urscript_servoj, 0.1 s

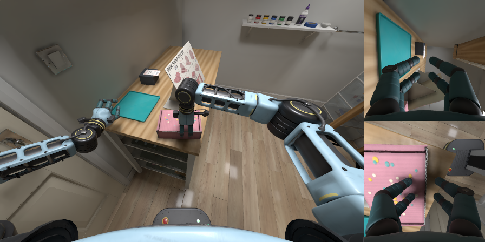R joints 82 18 -87 89 82 -90 -110, 469 -17 81, 1 0 -100, -100 -1 -1, 42, tips 18 -30 131, 19 28 131, -19 27 131, -19 -28 131. L joints 54 83 -82 123 -27 -44 -70, 563 331 152, 99 1 -17, 17 1 99, 17, tips 18 17 131, 19 -17 131, -19 -17 131, -19 17 131. Torso joints 712. Base. Head 0 50. Camera 130 2 548, 64 0 -77, 0 -100 0
servoj([1.4274, 0.3210, -1.5144, 1.5561, 1.4246, -1.5749, -1.9171]) # right
rq_move(160) # right
set_thumb([0.018, -0.030, 0.131]) # right
set_index([0.019, 0.028, 0.131]) # right
set_middle([-0.019, 0.027, 0.131]) # right
set_ring([-0.019, -0.028, 0.131]) # right
servoj([0.9384, 1.4434, -1.4342, 2.1544, -0.4783, -0.7711, -1.2237]) # left
rq_move(216) # left
set_thumb([0.018, 0.017, 0.131]) # left
set_index([0.019, -0.017, 0.131]) # left
set_middle([-0.019, -0.017, 0.131]) # left
set_ring([-0.019, 0.017, 0.131]) # left
set_torso([0.712])
set_base([0.000, 0.000, 0.0000])
set_head([-0.0012, 0.8711])

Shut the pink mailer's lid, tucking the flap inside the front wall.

servoj([1.4587, 0.3125, -1.4902, 1.5277, 1.4576, -1.6097, -1.9384]) # right
rq_move(168) # right
set_thumb([0.018, -0.024, 0.130]) # right
set_index([0.019, 0.021, 0.129]) # right
set_middle([-0.019, 0.020, 0.129]) # right
set_ring([-0.019, -0.021, 0.129]) # right
servoj([0.9381, 1.4429, -1.4341, 2.1537, -0.4788, -0.7713, -1.2223]) # left
set_index([0.019, -0.016, 0.132]) # left
set_base([0.000, 0.000, -0.0001])
